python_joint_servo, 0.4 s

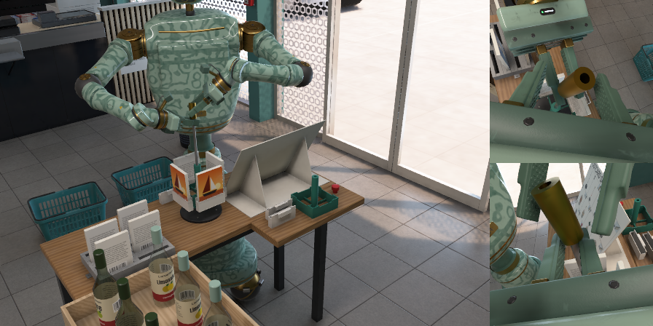R joints 76 32 -85 77 -56 86 -116, 431 -26 1129, -47 82 -33, 87 49 -1, 18. L joints 72 31 -66 105 -102 69 -45, 435 -29 1176, -2 -79 -62, -100 2 1, 59. Torso joints 440. Base. Camera 2026 -35 1772, -88 10 -46, 13 99 -3
right.servo_j([1.328, 0.555, -1.486, 1.352, -0.982, 1.500, -2.029])
right.gripper.move(0.018)
left.servo_j([1.258, 0.546, -1.152, 1.825, -1.774, 1.205, -0.792])
left.gripper.move(0.059)
torso.move(0.440)
base.move(0.000, 0.000, 0.000)

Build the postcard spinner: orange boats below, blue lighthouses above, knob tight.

left.servo_j([1.257, 0.546, -1.152, 1.822, -1.772, 1.206, -0.796])
left.gripper.move(0.045)
